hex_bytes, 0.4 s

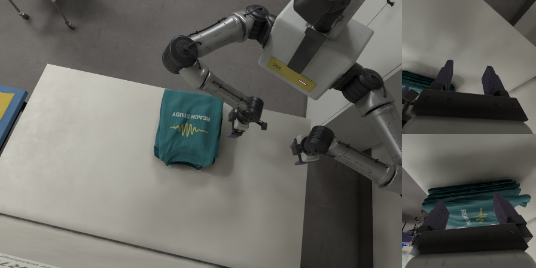R 173 1005 403, -27 96 3, -10 0 -100, 92. L 414 938 256, 0 100 0, 13 0 -99, 60. Base. Camera 1138, 3 94 34, 100 -3 0

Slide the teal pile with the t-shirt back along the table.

87C7FDAF281A7F48510668008008008008008005BA800800800
